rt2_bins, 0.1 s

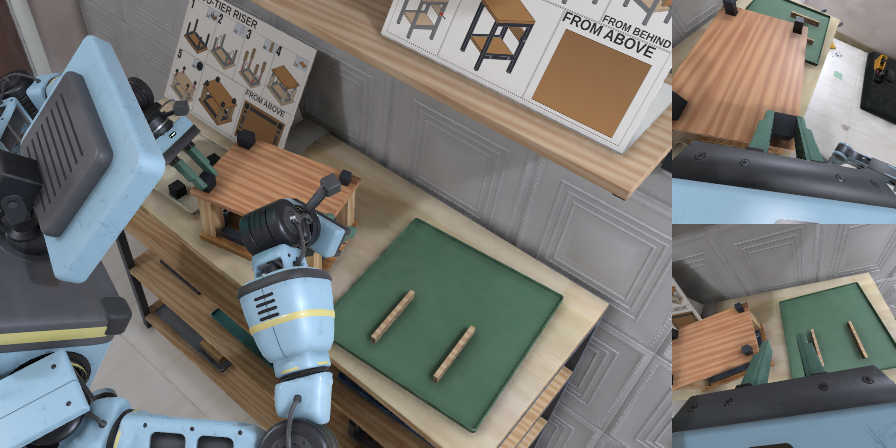R 584 -161 288, 72 27 -64, 35 -94 -1, 36. L 479 173 176, 38 -65 -66, -87 -50 -1, 28. Base. Camera 157 -818 1158, 36 56 -74, 85 -53 1

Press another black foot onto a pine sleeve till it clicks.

0 128 128 128 128 128 128 172 128 128 128 128 128 128 146 128 128 128
